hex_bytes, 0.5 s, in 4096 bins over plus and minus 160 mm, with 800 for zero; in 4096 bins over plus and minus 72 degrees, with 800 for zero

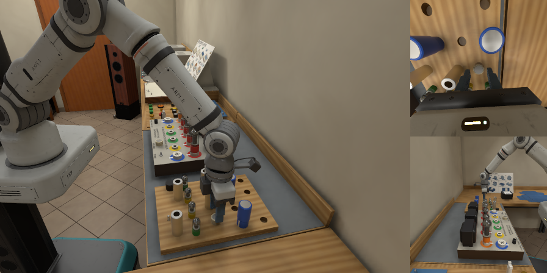R 45 471 445, 0 100 0, 25 0 -97, 39. Base. Camera 532, 1 48 88, 100 -3 0

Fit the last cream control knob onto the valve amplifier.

8048068F4800800800A5E800800800
